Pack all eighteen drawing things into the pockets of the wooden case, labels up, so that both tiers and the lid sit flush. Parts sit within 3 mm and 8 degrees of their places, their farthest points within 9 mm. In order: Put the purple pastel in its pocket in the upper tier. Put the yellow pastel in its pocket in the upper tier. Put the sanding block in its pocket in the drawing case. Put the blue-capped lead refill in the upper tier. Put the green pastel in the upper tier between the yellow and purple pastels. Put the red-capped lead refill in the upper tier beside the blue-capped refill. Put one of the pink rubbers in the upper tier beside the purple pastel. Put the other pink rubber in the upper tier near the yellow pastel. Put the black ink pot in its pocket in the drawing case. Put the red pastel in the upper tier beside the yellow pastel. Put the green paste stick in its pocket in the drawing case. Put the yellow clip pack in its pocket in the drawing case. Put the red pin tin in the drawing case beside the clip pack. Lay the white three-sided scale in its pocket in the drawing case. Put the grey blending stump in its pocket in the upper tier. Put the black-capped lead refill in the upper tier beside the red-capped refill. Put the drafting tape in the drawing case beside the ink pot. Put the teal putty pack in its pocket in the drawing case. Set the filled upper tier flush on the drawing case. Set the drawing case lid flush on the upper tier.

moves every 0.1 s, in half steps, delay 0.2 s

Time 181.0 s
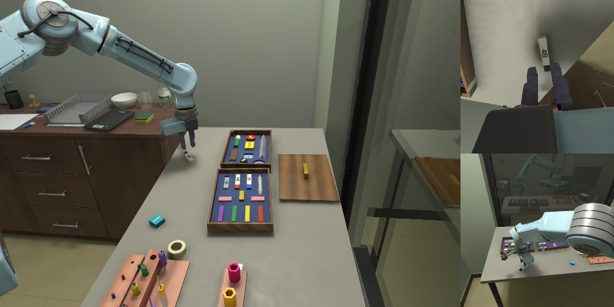C530 R461611457500600501411500454018e401517423

R492540497500502500500
R497532499
R500518500
R502506499500500500491
hold
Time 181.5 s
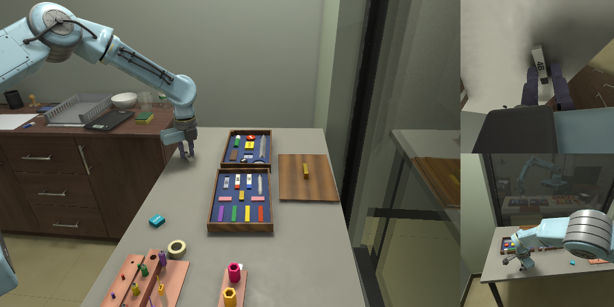C530 R460618457500600501411500455018e402521424

hold
R500500500500500500497
hold
R500500500500500500497
R500498500500500500497
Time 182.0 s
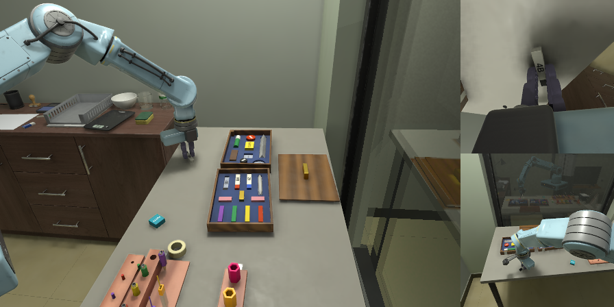C530 R460619457500600501411500455011e402522424

R500486500500498500497
R503472497500494500500
R508464490500478500500
R513464481500460500500
R517472475500446500500
R518482472500438500500
